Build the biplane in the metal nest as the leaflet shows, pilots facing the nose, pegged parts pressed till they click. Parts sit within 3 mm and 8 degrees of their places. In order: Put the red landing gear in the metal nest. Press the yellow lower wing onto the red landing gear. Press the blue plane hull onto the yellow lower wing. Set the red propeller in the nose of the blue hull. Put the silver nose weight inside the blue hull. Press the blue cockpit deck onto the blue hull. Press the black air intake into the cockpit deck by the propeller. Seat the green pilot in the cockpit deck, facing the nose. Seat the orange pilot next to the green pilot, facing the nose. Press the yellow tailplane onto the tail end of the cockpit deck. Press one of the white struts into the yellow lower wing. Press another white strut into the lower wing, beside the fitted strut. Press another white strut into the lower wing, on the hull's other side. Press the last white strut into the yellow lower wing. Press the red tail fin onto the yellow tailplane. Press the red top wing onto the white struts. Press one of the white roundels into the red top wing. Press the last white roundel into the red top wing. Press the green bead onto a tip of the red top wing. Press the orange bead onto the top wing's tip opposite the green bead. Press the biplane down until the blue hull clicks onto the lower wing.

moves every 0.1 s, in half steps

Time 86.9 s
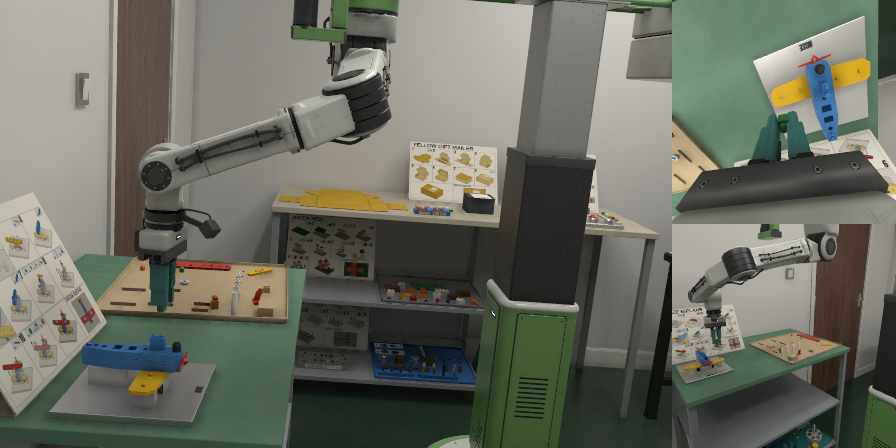C511 R433599542500600501488501401015e511509545

R459512399498476501500e453520507
R466530419498480501500e453526510
R479536451
R492532479498496501500
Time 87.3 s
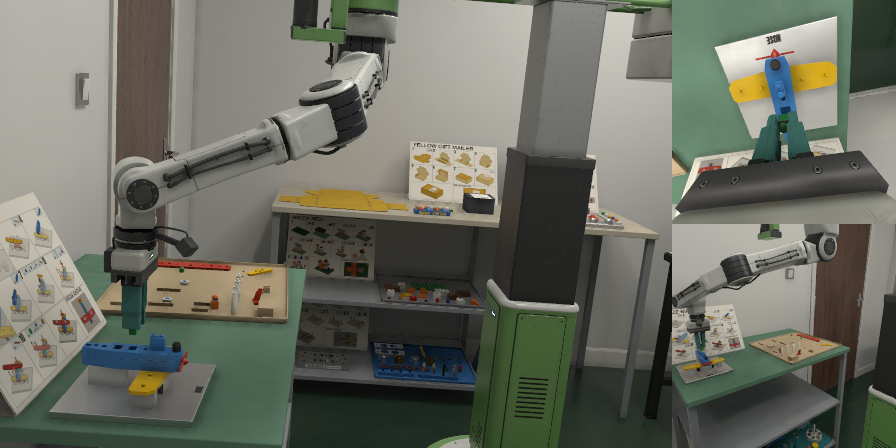C511 R427604528499600501499501400015e502513547

R499520496
hold
hold
hold
hold
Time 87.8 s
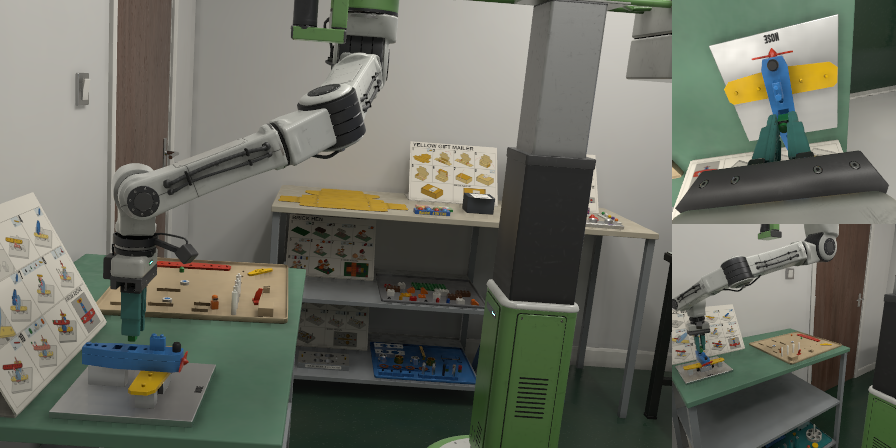C511 R427606528499600501500501400015e501515547

R500504500506500505500
R500508500512500513500
R502512499518500522500
R502512499519500523500
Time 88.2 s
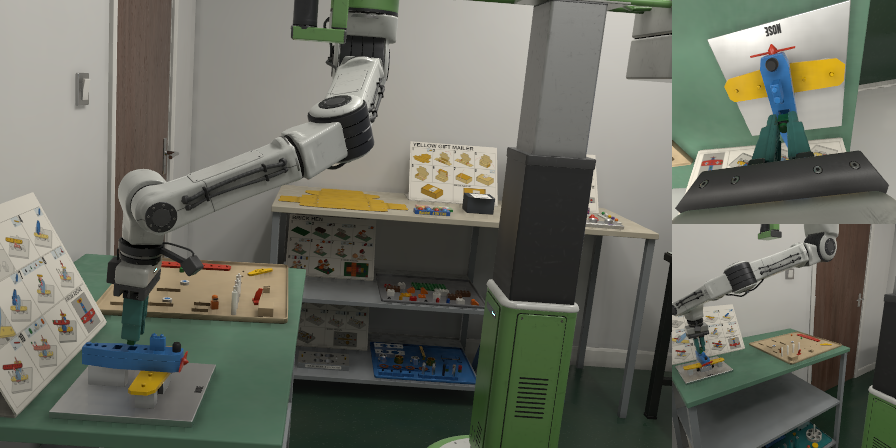C511 R427608527489599510499510401015e505519548

R502512499513498515500
R500508500
R499504498
R500502497
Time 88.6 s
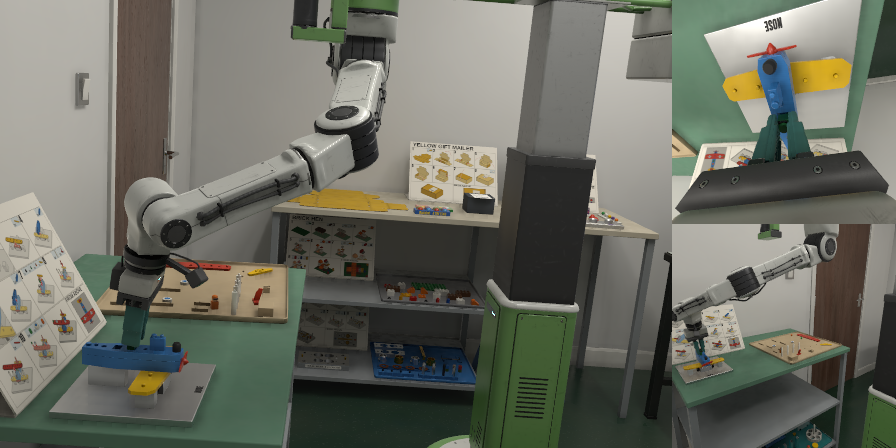C511 R427610527484598514499514401015e508523549

R503500498
R504500499499500498500
R503502500491500491500
R500502503484502482500
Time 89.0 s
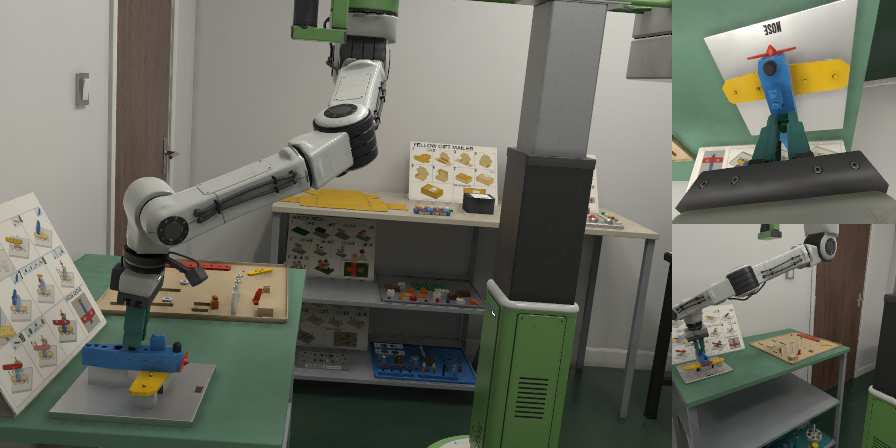C511 R428610527488599510500510401015e507523549

R498502504481502477500
R497504502484500477500
R497504502489500485500
R498504504
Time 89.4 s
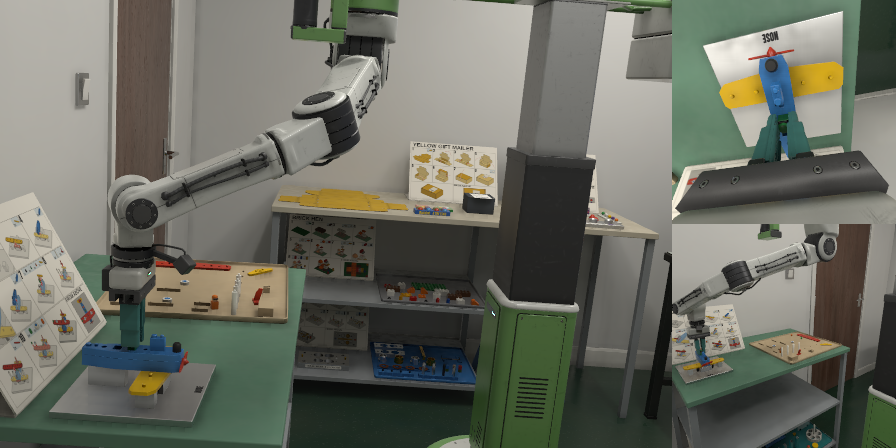C511 R427611527501600500500500400015e499518549

hold
R501502502
hold
R500500500
hold
R500502500
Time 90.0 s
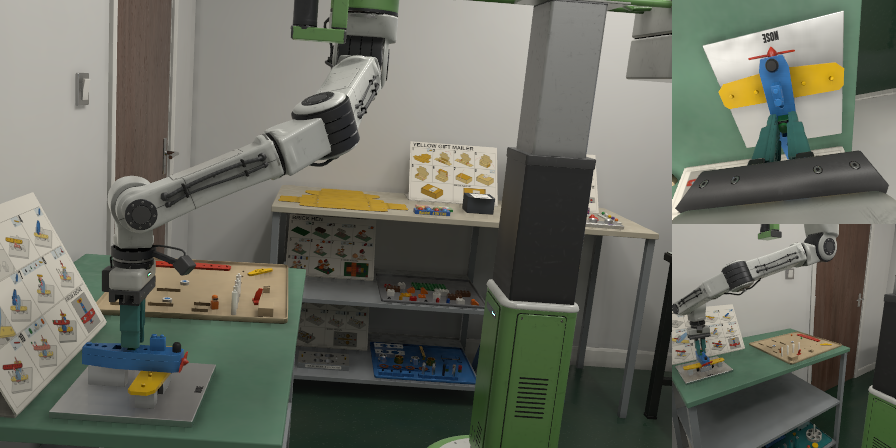C511 R427611528501600500500500400015e499519549

R500508500
R500510500500500500513
hold
hold
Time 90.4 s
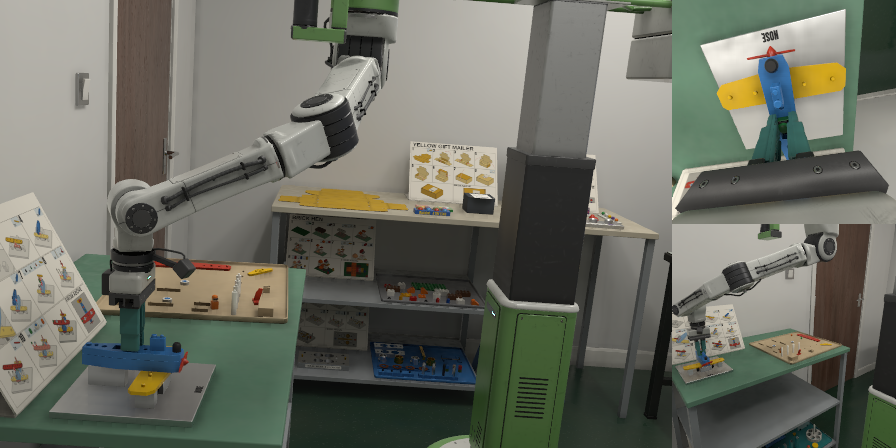C511 R427613528501600501500501400015e498520549

hold
hold
hold
R500492500e500488497
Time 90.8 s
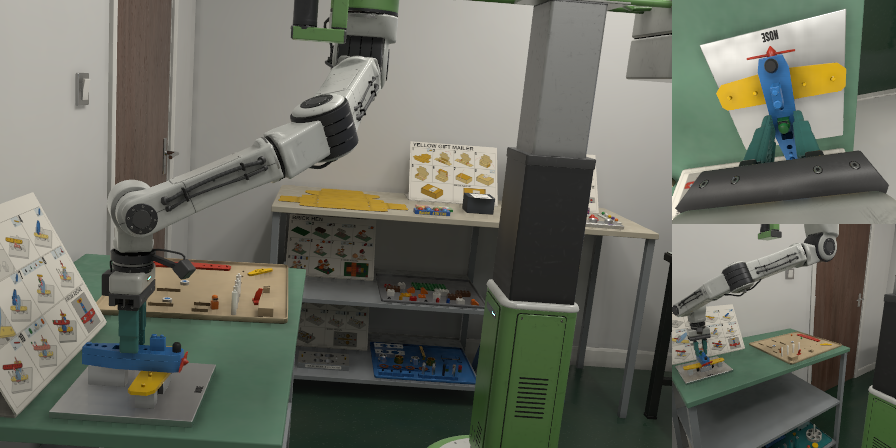C511 R427613528501600501500501400028e498520549

R500478500
R500458507
R503440518500504500500
R506442545500512500503
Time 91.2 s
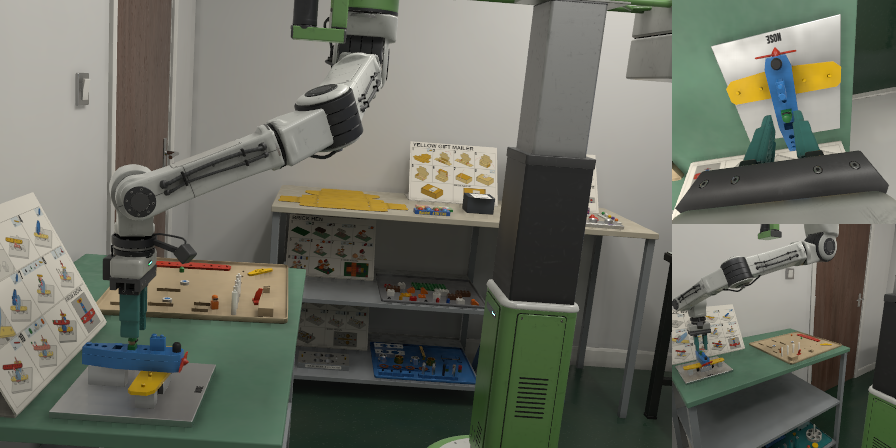C511 R427605529501600500498500400028e501514547

R512462588500524500500e529466489
R517488619500532500500e521476492
R518504630500536500500e512488496
R518516630502538499500e503504500
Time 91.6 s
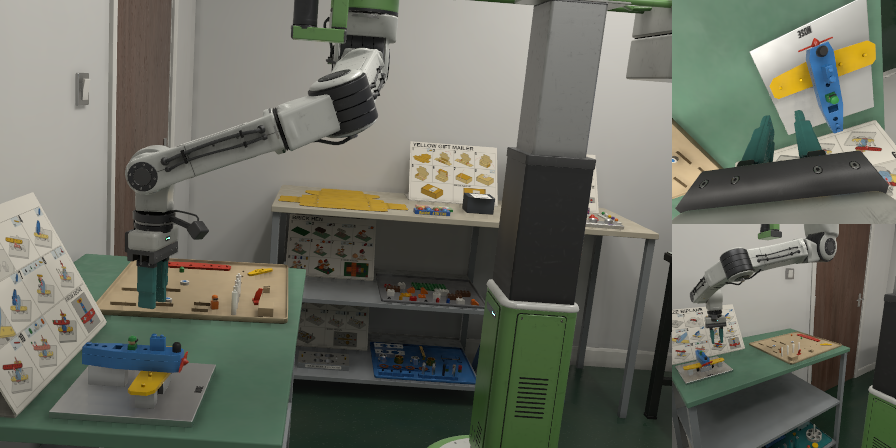C511 R430601551500600499478499403031e505509545

R518520630502538499500e488510504
R518520630502536499500e476512505
R518520630500536500500e466514507
R516520631500536500500e457516509
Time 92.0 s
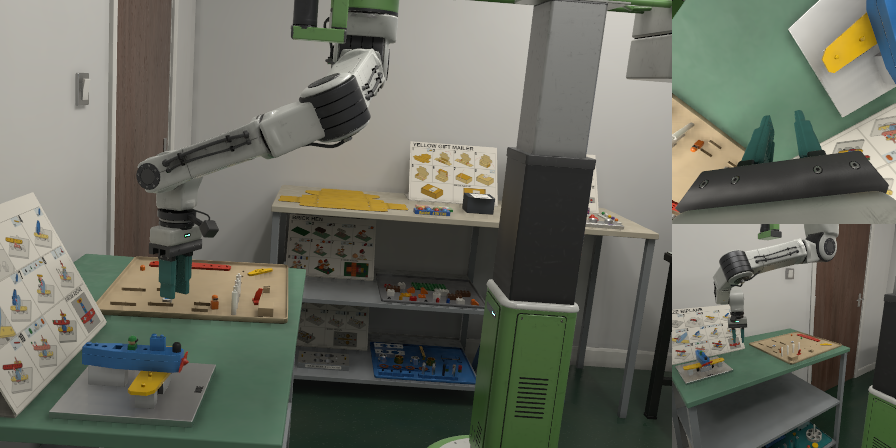C511 R434605578500600499452500412031e501511546

R517518633502536499500
R519518632502536499500
R518518630500536500500
R518520630500536500500
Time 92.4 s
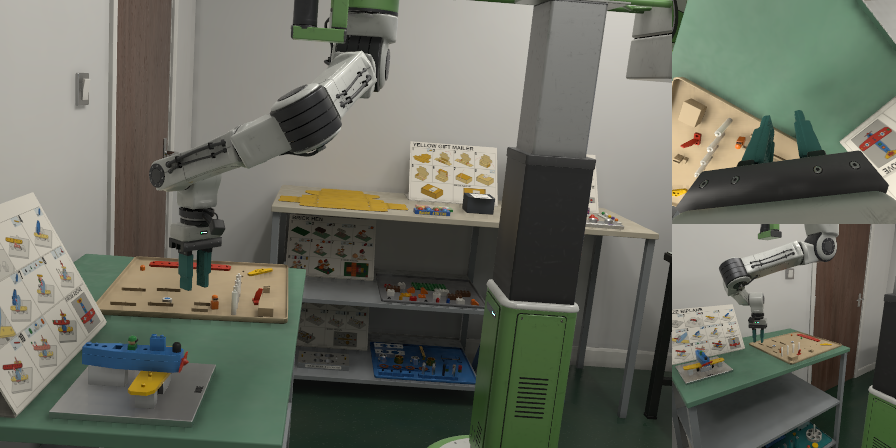C511 R437609606500600499431500428031e488517551

R518520630500536500500
R516522621503534500500e420540550
R515526610502530499500
R512526585500524500500
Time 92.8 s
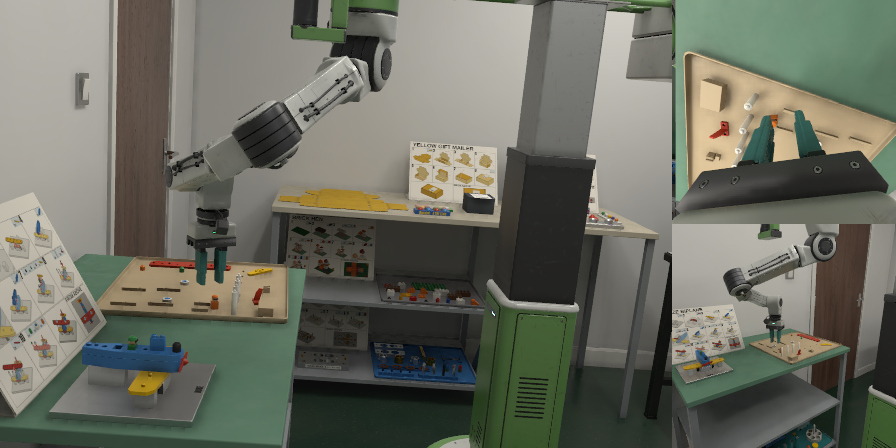C511 R441614632501600500415500447031e472526561

R507524554500516500500
R503518525
hold
hold
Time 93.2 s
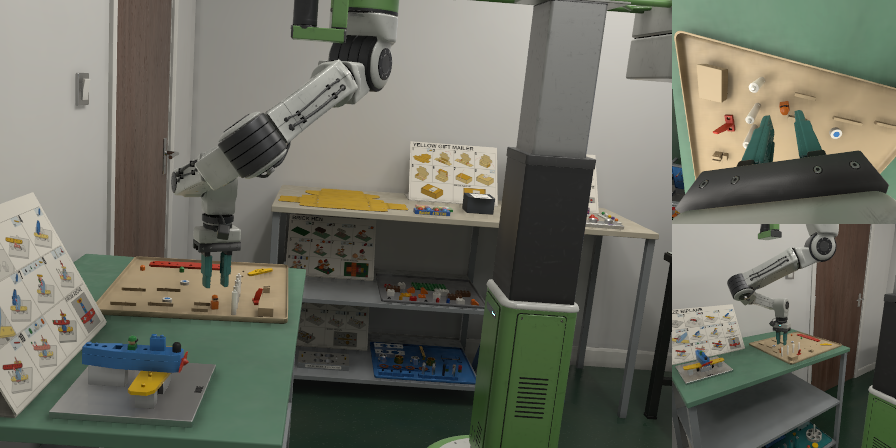C511 R442618639501600500412500453031e467531566

hold
R500510500501502502500
R499522498
R499536498
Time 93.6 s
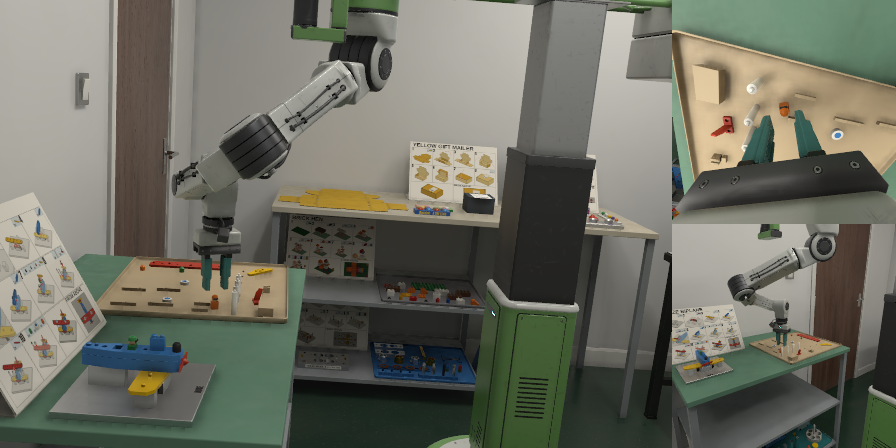C511 R442620639500600500411500454031e468531566

R499542498
R500534500
R500520500498500501469
R500510500
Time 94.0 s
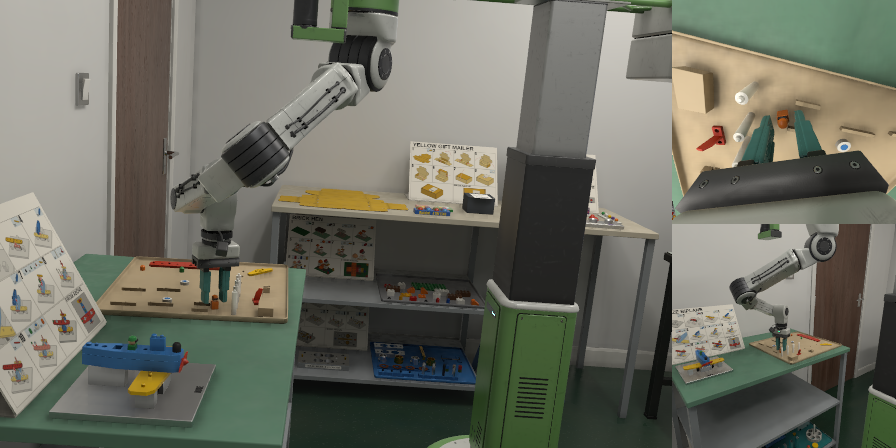C511 R441627639500600500411500453031e468535568

R500502500500500500500
hold
hold
hold
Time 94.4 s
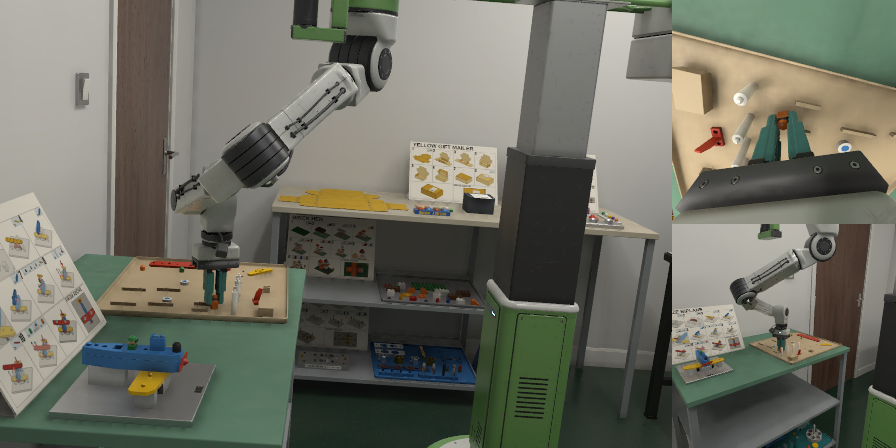C511 R441628639500600500411500453015e468535568

R500498500
R500486500
R499472496
R495460469500492500500
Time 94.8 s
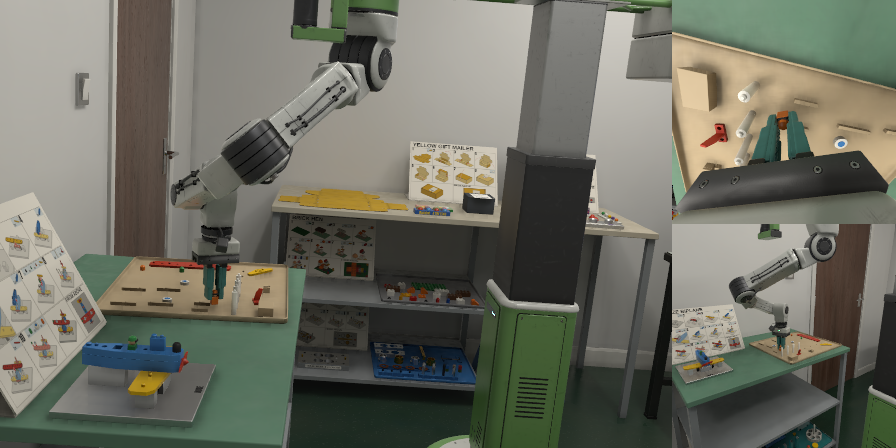C511 R441624638500600500412500453015e468534567

R489456437500482500500
R481458405500474500500
R477464386500468500500
R477470376500464500500e570450450
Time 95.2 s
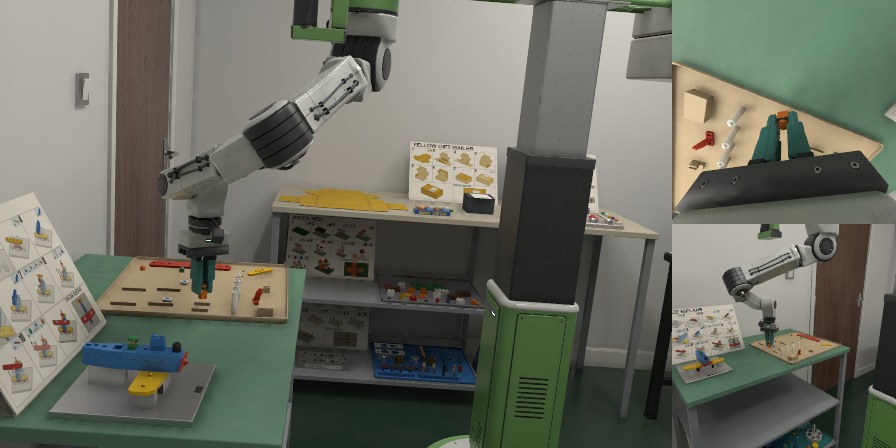C511 R437615617500600500423500436015e479524557

R477472373500464500500e566452457
R476472374500466500500
R476474374500466500500
R476474374500464500500
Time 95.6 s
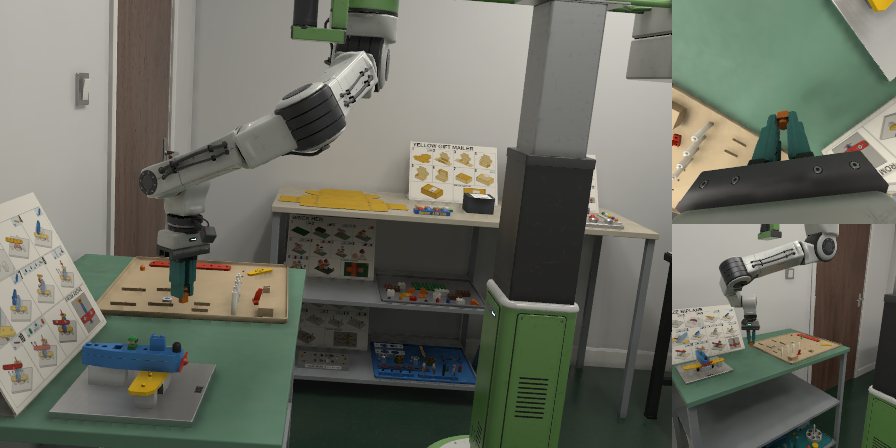C511 R432610591500600500442500419015e492516549

R476474374500464500500
R476472374500466500500e533476488
R476472374498466501500e523478491
R476472374498466501500e515484494
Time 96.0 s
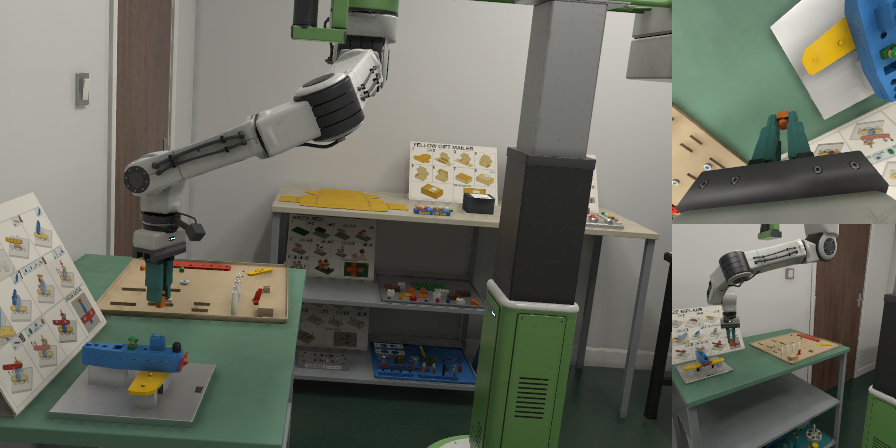C511 R427604564500600500464500407015e500511546

R477474376500464500500e508490497
R476476374500464500500e497492500
R477482376498466501500e484500502
R479502389498470501500e475510506
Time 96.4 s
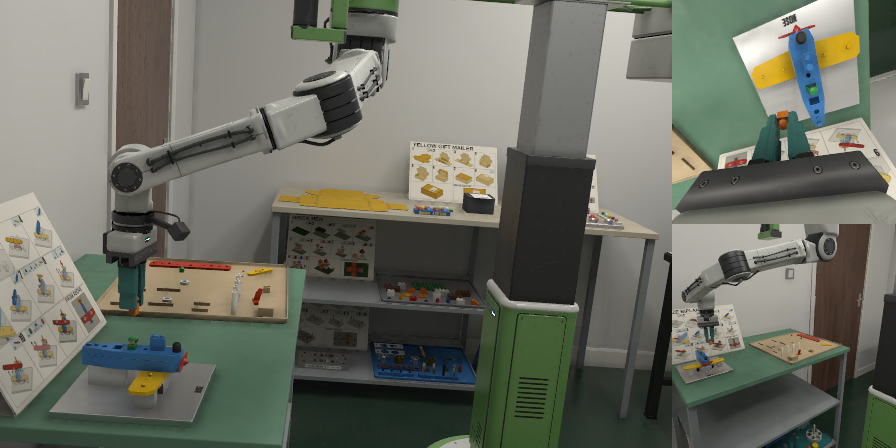C511 R422600538500600500489500401015e499510546

R483522409498474501500
R489532444498484501500
R495532476
R498520497
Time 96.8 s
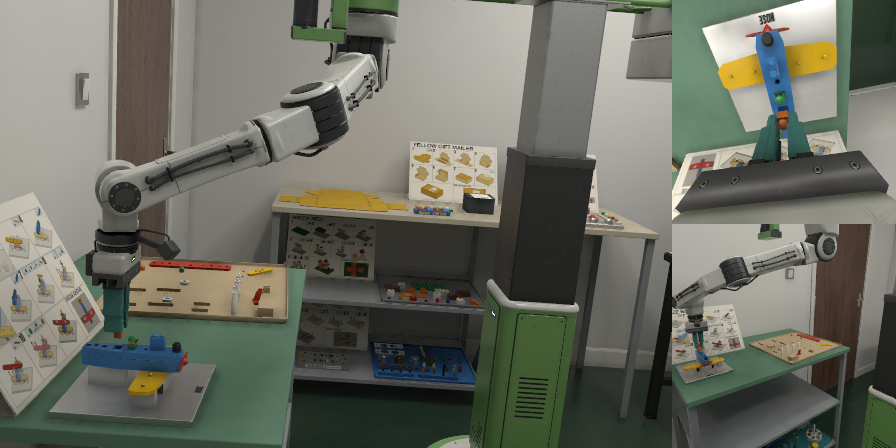C511 R420606527499600500499500400015e494515548

hold
R500500500
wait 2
R500500500500498500500
hold
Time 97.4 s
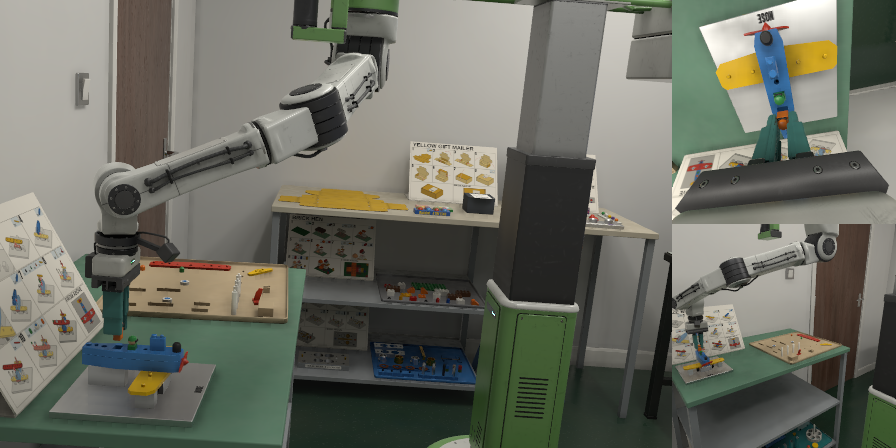C511 R420606527499600500499500400015e494515549

R500502500506500505500
R501506502512500513500
R503510500518500522500
R500512500519500523500
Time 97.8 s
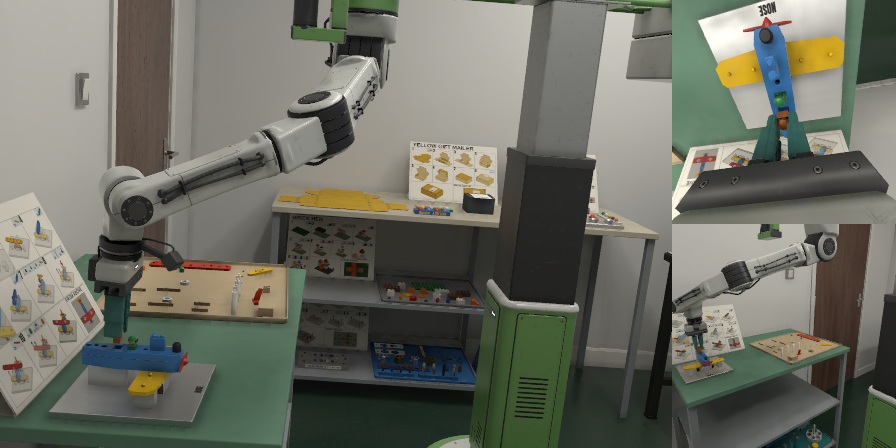C511 R420608527491599508499508400015e498519549

R500510500513500515500
R500508500
R499504498501500502500
R500502497
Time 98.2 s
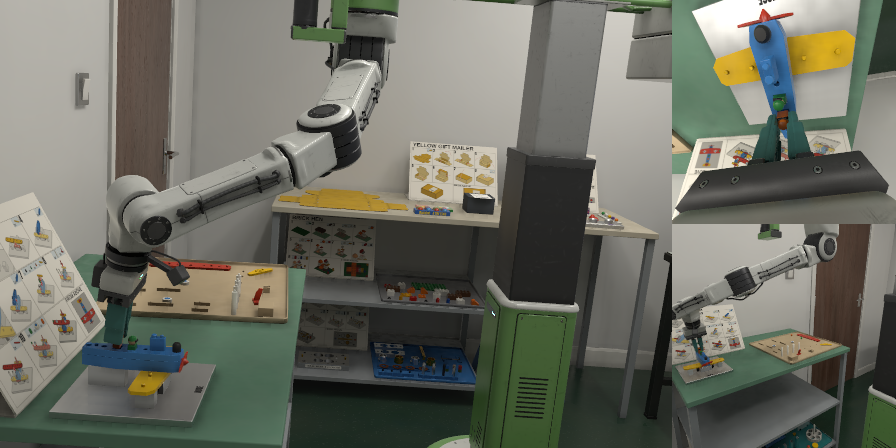C511 R420609527484598514498514401015e500524550

R503500498
R504500499499500498500
R503502500493500490500
R498502501484500482500
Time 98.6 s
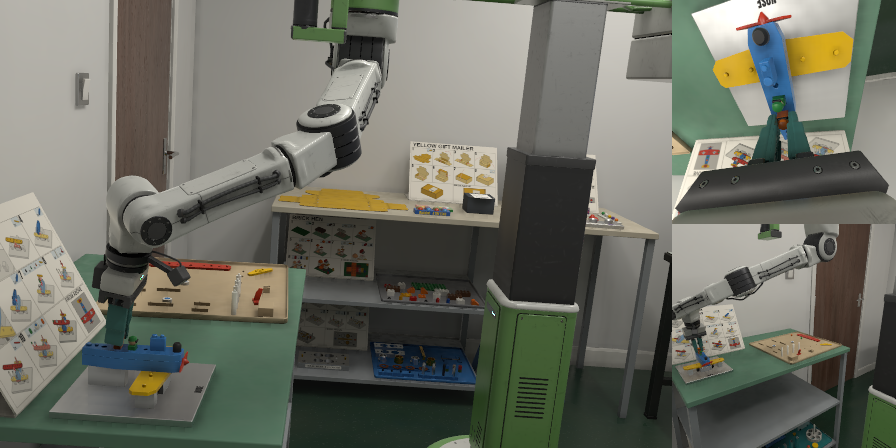C511 R420610527486598512499512401015e500523550

R498504504481500477500
R498504504482500478500
R500506503488500487500
R498504501495500494500
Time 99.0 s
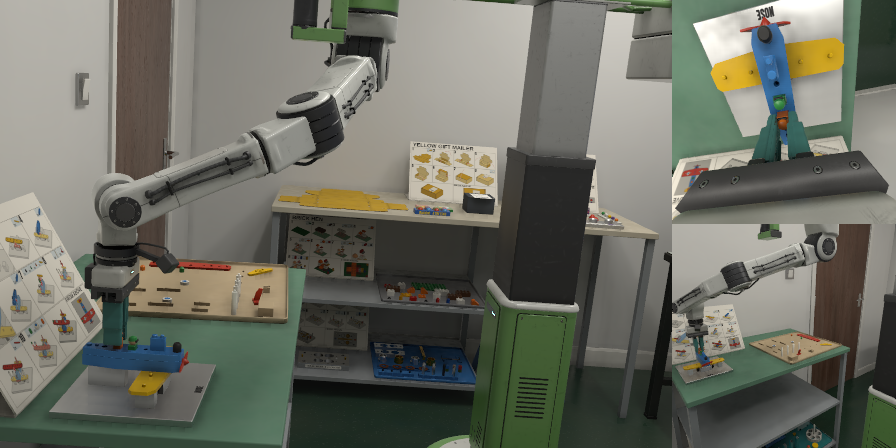C511 R420611527500600500500500400015e492519550

R498502501
hold
hold
hold
R500506500
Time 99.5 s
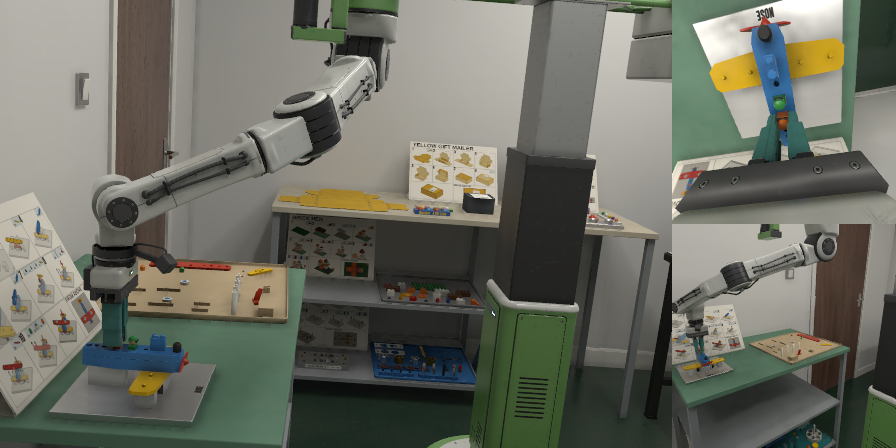C511 R420611527501600500500500400015e491519550

R500510500500500500513
R498508501
hold
hold
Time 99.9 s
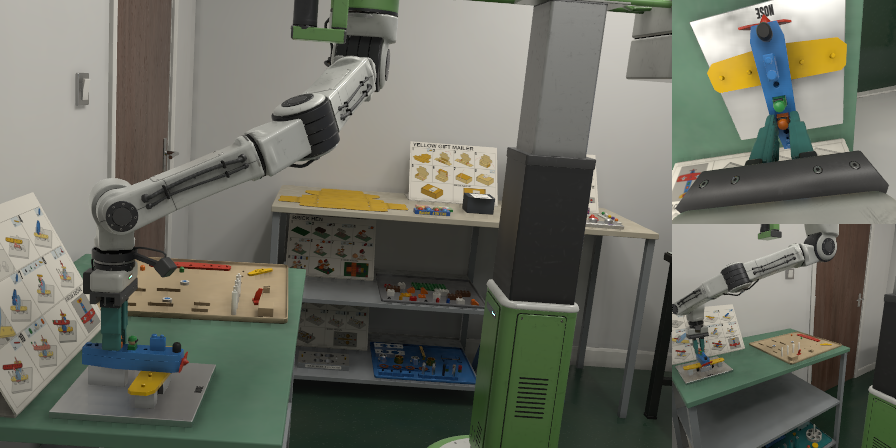C511 R420613528501600500500500400024e491520551

hold
hold
R503498500
R503486500e504484495
R501470502
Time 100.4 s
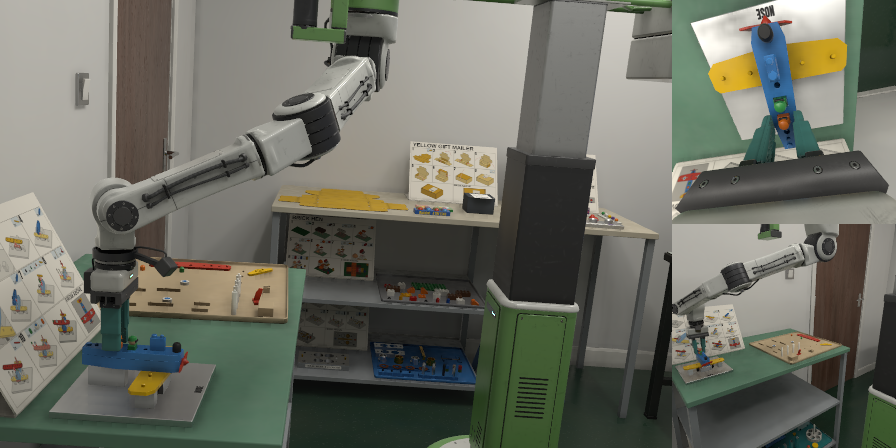C511 R420612528501600500500500400028e491519550

R500450510500498500500
R502438526500496500516
R504446566500494500500e525462484
R506468604500490500500e523470488
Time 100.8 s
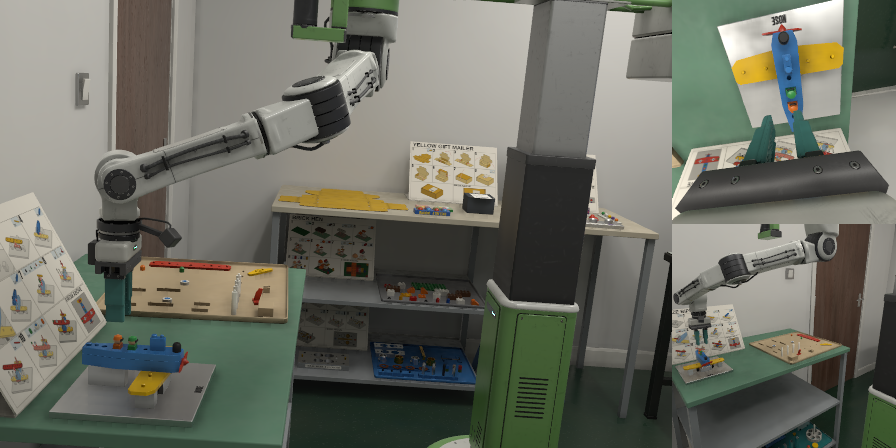C511 R420601534501600499502499400028e495511547

R508492627500486500500e513484493
R508504630500484500500e502496499
R507510633503486500500e488506504
R506512634503486500500e480512507
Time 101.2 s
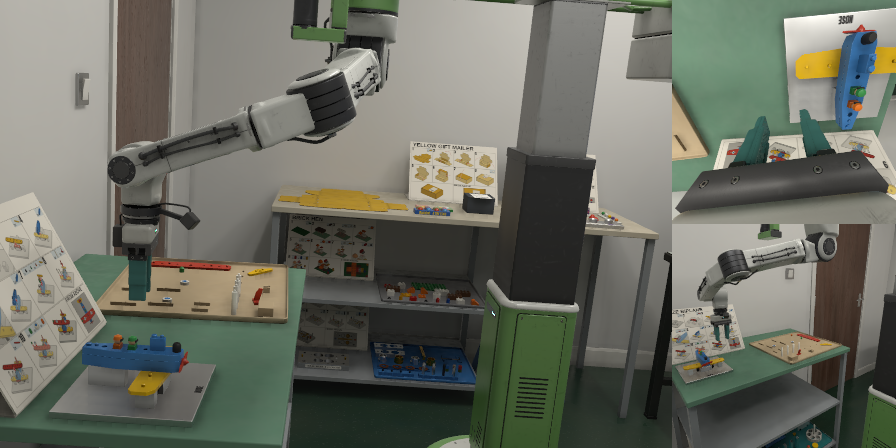C511 R422601561500600499512499401044e496510547

R507514633502486499500e468516511
R507514633502486499500e461520514
R507514633500486500500
R508514630500486500500
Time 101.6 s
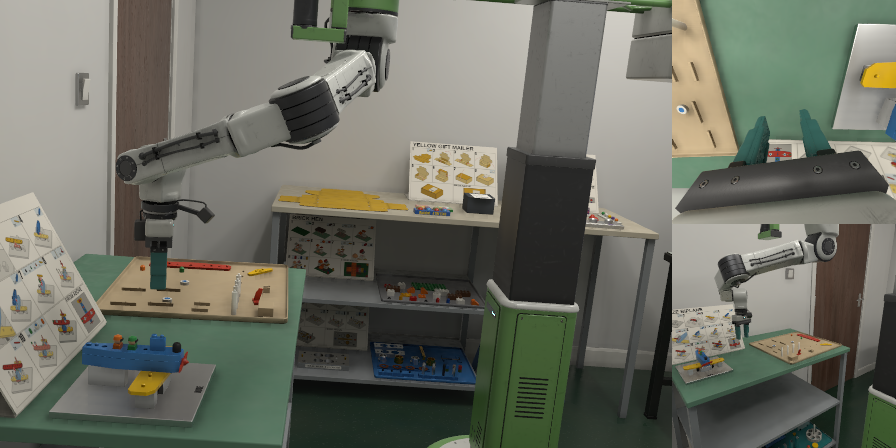C511 R423604589500600499523499403044e488514550

R509512632500486500500
R511512631502486499500e440538536
R513512631502486499500e438540540
R519514629500486500500e438544547
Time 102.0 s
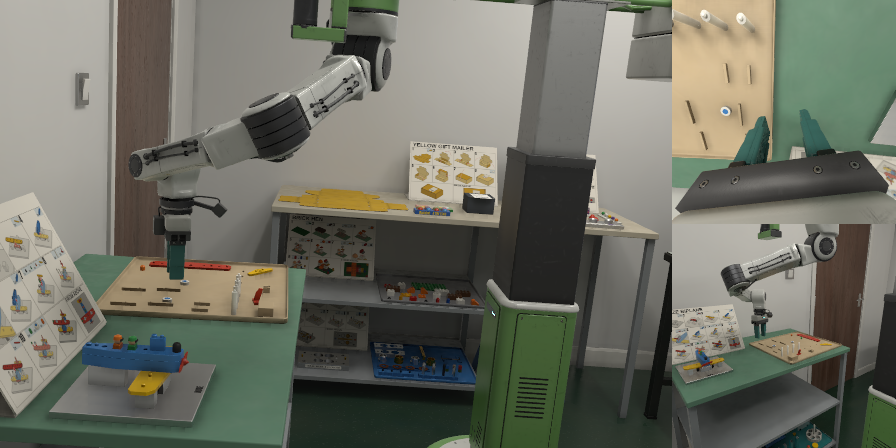C511 R425606617501600500532500405044e476522557

R525514630500486500500e441550555
R527512629500486500500e444554563
R531512628500486500500e446556569
R535514627501486502500e449558576
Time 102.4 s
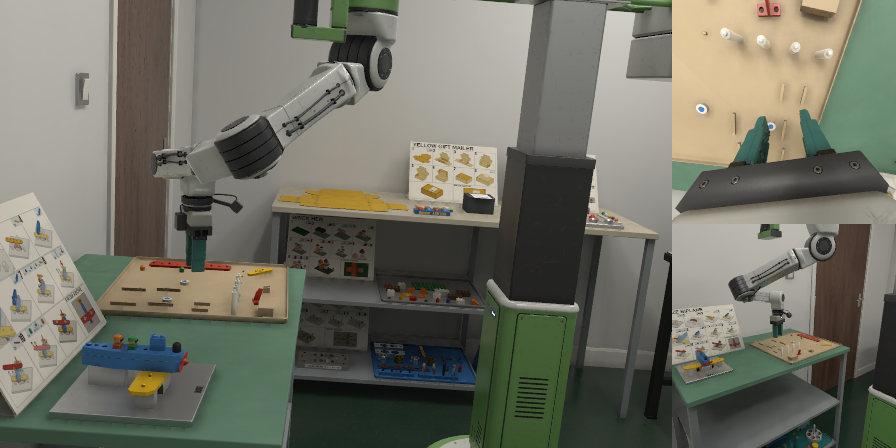C511 R431609644501600500542499409044e464533570

R540514627501486502500e454558583
R543512624500486500500e460558591
R545512623500486500500e464556597
R546514622500486500500e472556602
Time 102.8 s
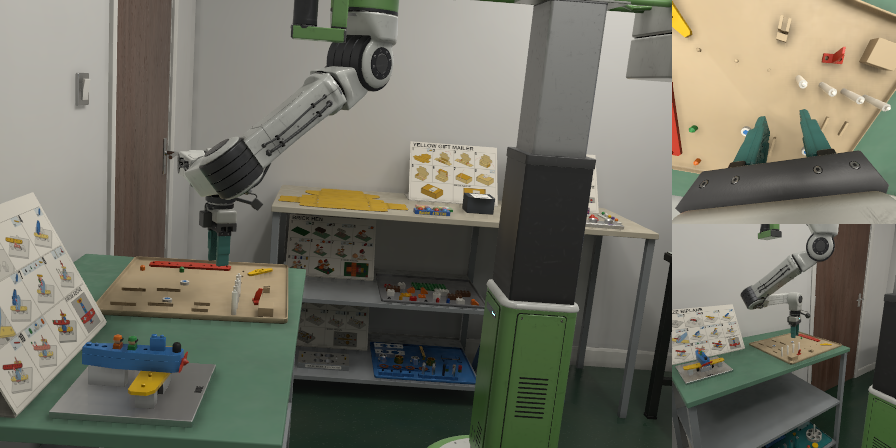C511 R440612670500600500551499414044e455545589

R546514622500486500500e480554608
R548512624501486502500e486550614
R548514624501486502500e493544616
R545516620501486502500e500538616
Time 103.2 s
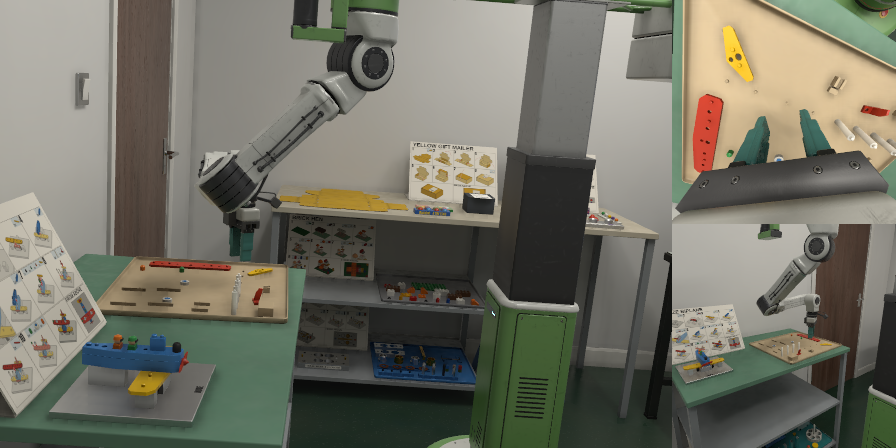C511 R450615696500600499560499420044e451556614

R543518610502488499500e506530607
R538522596502490499500e508522593
R524522567501492502500
R513520538
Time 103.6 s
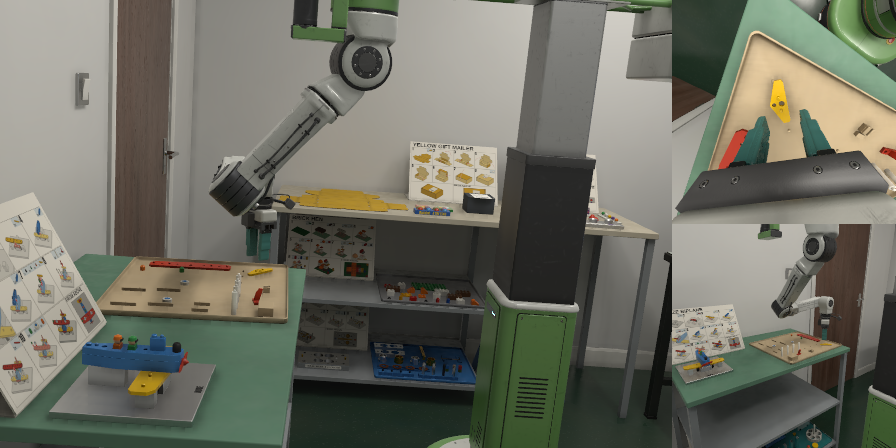C511 R457620716501600499566499425044e453561633

R503512515
hold
hold
hold
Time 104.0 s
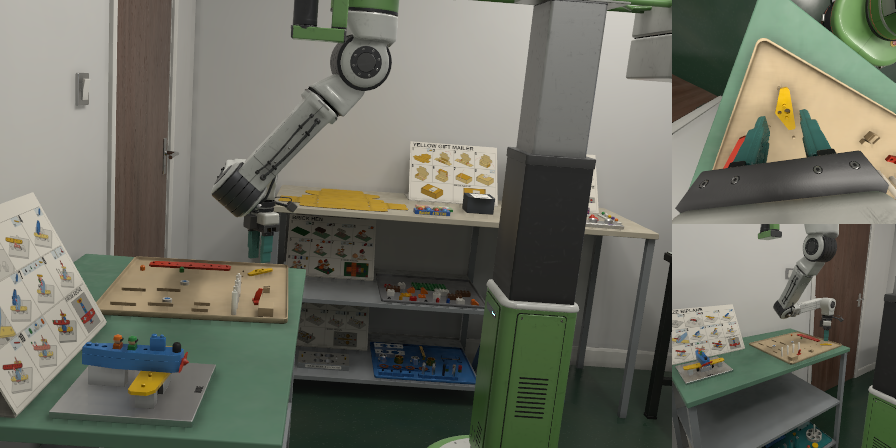C511 R458622718500600500566500425044e453562635

R500508500502500496500
R500518500505500494500
R500530500507498493500
R500536500506500491500
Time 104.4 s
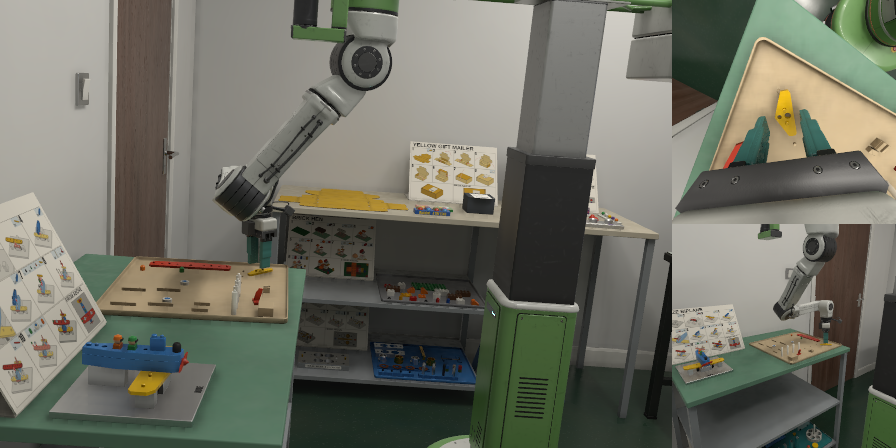C511 R458626718505600503567499426044e455563633

R501530502
R501520502502500499460
R500510500501500502460
R500502500500500500460
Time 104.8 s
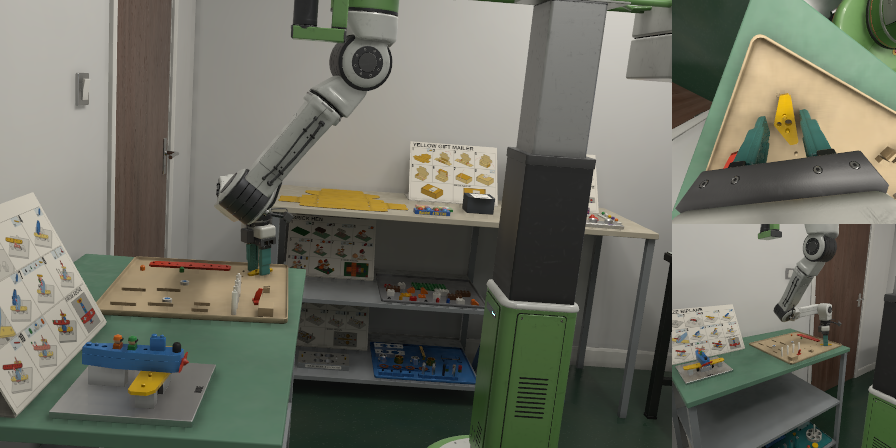C511 R458630718506600504566499425040e457565633

hold
R500498500500500500465
hold
R500498500
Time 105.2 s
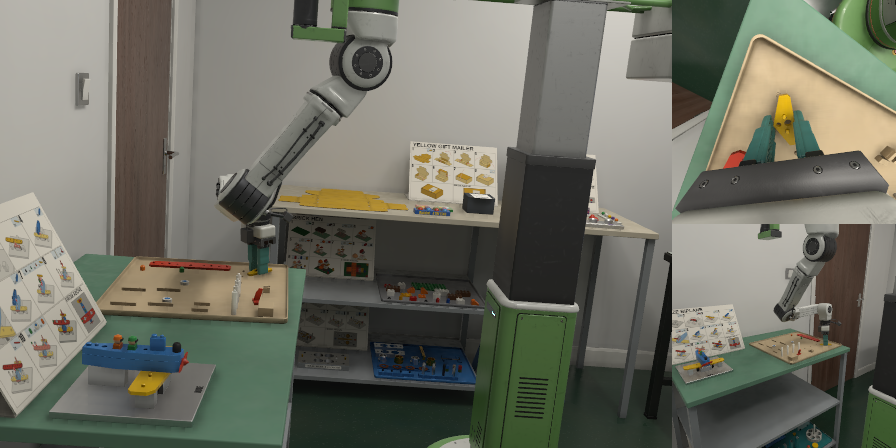C511 R458630718506600504566499425028e457565633

R500486500
R499472496e486490495
R486464471500510500500
R472464441501522502500
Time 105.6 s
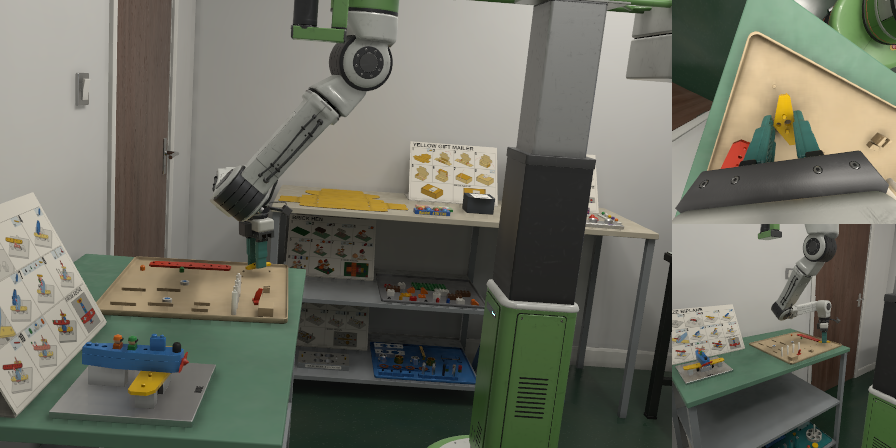C511 R456624714506600504563500422028e455563630

R458470412501532502500e478468415
R451478392501538502500e478456398
R446484381501542502500e481448392
R445488379500544503500e490444394
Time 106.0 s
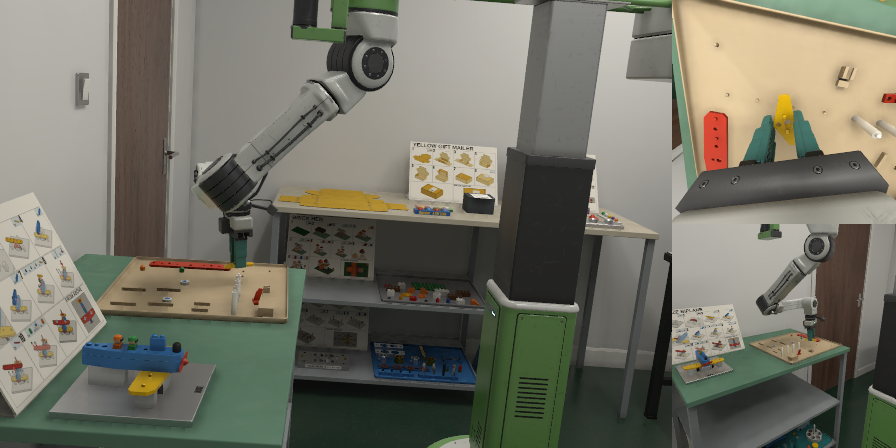C511 R446620692505600504539502408028e451554610

R445488379500544503500e496440399
R446488381501542502500e502438404
R444488382500542500500e508436408
R443488381500542503500e513436416
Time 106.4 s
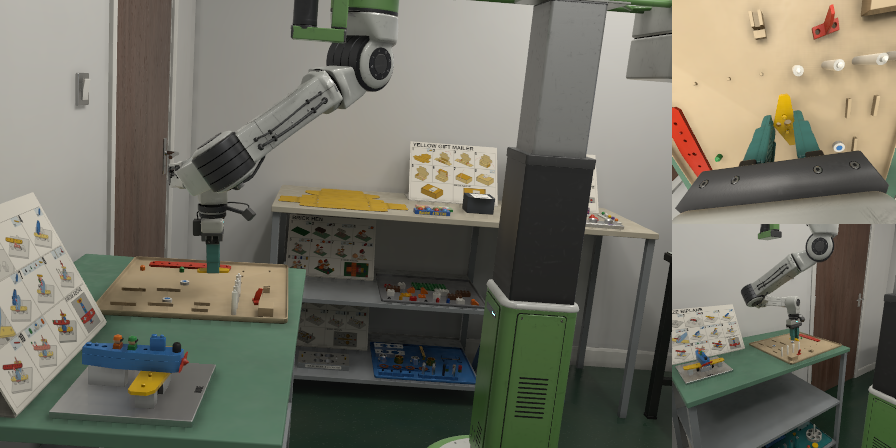C511 R434617667505600503508503400028e451542589

R445488379500542503500e519436420
R446488381501542502500e522436428
R444486382501542502500
R446488381500544503500
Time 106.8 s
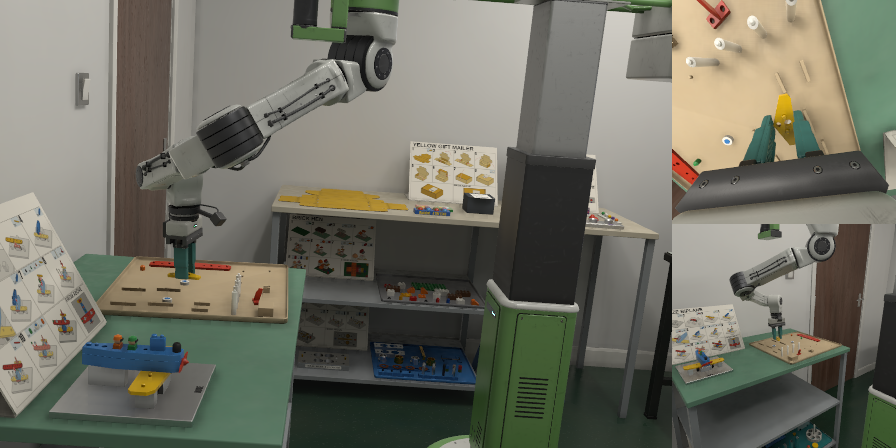C511 R422615641504600503477504403028e456528573

R450488380500544503500
R455488377500544503500
R461486375500544503500e534454455
R466488374500544503500e535458460
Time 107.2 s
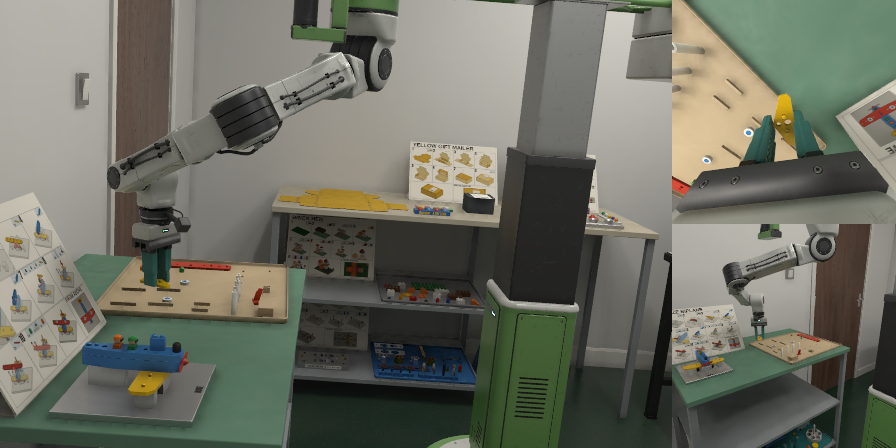C511 R413612615503600502448503415028e463519563

R473488374500544503500e539466465
R479486372501544502500e543472467
R486486372500544503500e542476469
R492488370498544501500e544482473
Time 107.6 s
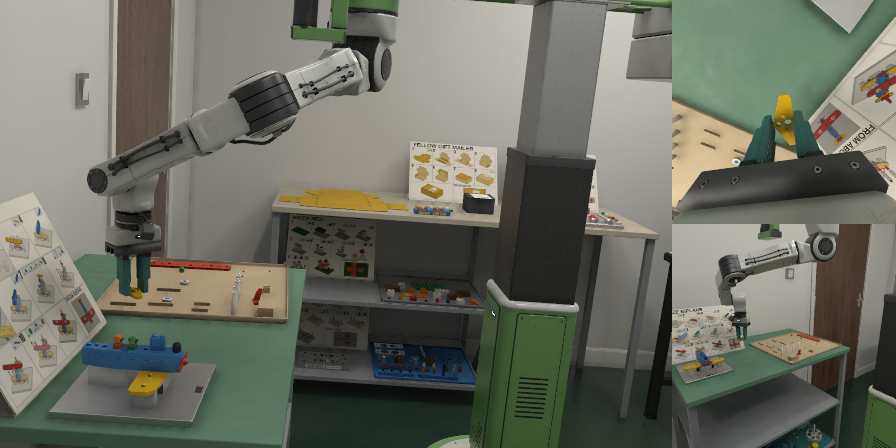C511 R409610588502600501424502435028e472512556

R498488371498544501500e542484477
R502488370500544503500e542490479
R505488370500544503500e537496483
R504486369500544503500e528498487
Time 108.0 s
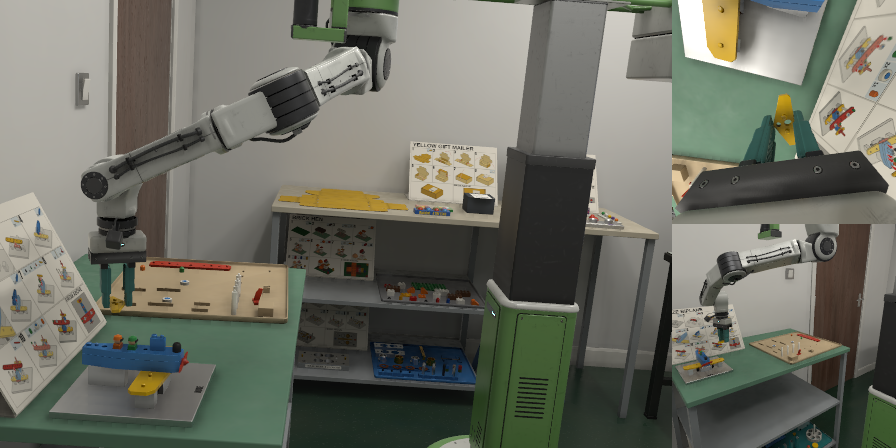C511 R410607561501600501407501462028e481510551

R504488369498542501500e520504493
R505490370498542501500e513508498
R506496385498540501500e504512502
R504502400498534501500e495514506
